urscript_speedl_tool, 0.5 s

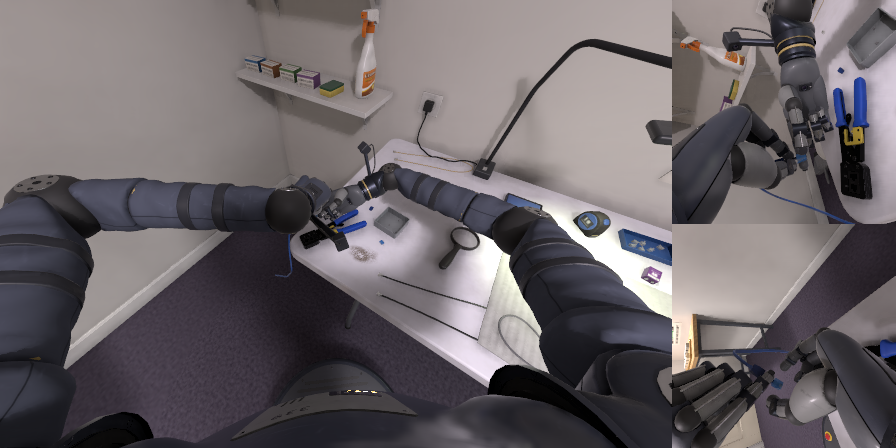R -49 447 387, -65 -1 -76, -60 61 51, 19, tips 15 24 125, 15 74 126, 7 43 75, -10 40 66, -21 39 60. L -61 426 385, -27 89 36, -53 17 -83, 0, tips 15 -40 124, 16 -52 126, 6 -45 63, -10 -43 56, -22 -42 50. Base. Head -6 52. Camera 1320, 0 78 62, 100 0 0

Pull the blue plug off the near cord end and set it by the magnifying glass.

speedl(in_tool([0.000, 0.000, 0.001, 0.00, 0.00, 0.00]), a=5) # right
rq_move(232) # right
set_thumb([0.000, 0.005, -0.001]) # right
set_index([0.000, -0.011, -0.001]) # right
set_middle([0.000, 0.000, -0.002]) # right
set_ring([0.000, 0.000, 0.000]) # right
set_little([0.001, 0.000, 0.001]) # right
speedl(in_tool([0.000, 0.000, 0.000, 0.00, 0.00, 0.00]), a=5) # left
rq_move(255) # left
set_thumb([0.000, 0.000, 0.000]) # left
set_index([0.000, 0.000, 0.000]) # left
set_middle([0.000, 0.000, 0.000]) # left
set_ring([0.000, 0.000, 0.000]) # left
set_little([0.000, 0.000, 0.000]) # left
set_base([0.000, 0.000, 0.000])
set_head([0.00, 0.00])
